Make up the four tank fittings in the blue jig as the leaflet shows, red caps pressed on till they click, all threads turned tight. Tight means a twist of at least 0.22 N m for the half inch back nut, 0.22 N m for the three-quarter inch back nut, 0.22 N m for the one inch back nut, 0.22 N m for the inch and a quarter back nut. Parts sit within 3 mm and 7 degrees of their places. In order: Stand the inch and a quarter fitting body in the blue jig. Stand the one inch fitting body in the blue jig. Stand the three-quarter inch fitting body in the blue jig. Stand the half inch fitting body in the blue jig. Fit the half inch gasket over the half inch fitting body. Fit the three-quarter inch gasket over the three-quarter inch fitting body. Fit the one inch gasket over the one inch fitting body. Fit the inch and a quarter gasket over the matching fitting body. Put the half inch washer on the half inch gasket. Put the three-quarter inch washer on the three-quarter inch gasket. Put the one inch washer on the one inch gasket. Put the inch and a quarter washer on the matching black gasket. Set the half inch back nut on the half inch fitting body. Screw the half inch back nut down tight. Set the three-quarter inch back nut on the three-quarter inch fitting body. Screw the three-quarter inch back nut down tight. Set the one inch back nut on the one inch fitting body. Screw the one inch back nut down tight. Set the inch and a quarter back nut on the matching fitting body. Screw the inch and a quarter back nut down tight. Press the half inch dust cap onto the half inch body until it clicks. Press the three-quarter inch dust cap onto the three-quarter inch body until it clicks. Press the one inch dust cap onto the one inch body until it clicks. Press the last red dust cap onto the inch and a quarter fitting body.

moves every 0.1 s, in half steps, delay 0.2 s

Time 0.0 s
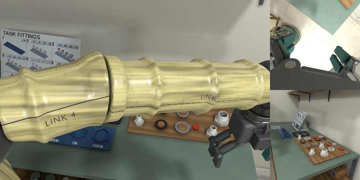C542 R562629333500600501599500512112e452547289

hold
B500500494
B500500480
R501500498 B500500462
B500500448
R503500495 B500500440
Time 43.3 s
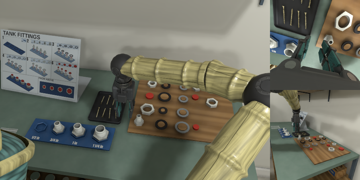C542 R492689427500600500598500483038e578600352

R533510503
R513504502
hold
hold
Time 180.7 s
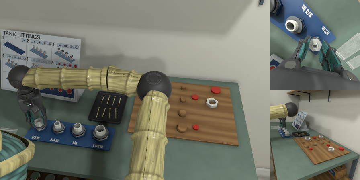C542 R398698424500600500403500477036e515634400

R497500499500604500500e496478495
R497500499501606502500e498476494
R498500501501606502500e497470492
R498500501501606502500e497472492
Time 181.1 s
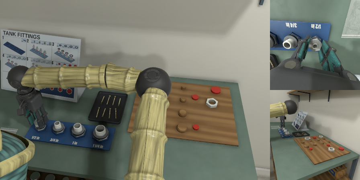C542 R398698424501600500414501550036e514630399

R498500501500606500500e495474493
R498500501501606502500
R498500501501606502500e494464489
R498500501500606500500e495472491
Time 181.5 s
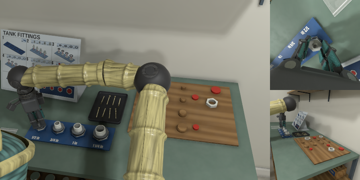C542 R398698424501600500475501597036e513624398

R498500501500606500500
R498500501500606500500e489462487
R500500500502604499500e489464487
R500500500502604499500e489464487
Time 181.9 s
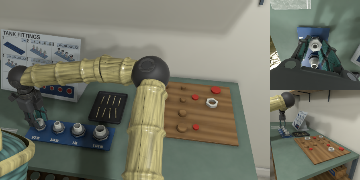C542 R397698424500600499552501585036e511616395

R500502500500606500500
R500502500500606500500e483456482
R500502500500606500500e481456481
R500502500500608500500e478454478
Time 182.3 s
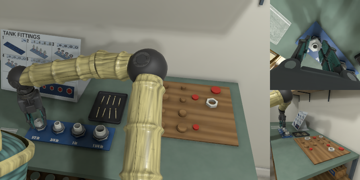C542 R397698424500600500597500523036e508608392

R500502500499610498500e473454478
R500502500499612498500e468452475
R500502500499612498500e467450473
R502502499499612498500e462448471
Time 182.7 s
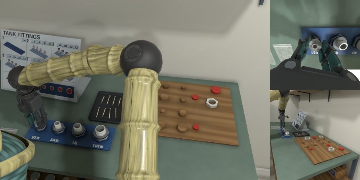C542 R397698424500600500584500445036e504598388

R502502499499614498500e457446466
R502504499499616498500e452446464
R502504499499606498500e452452464
R502502499499564498500
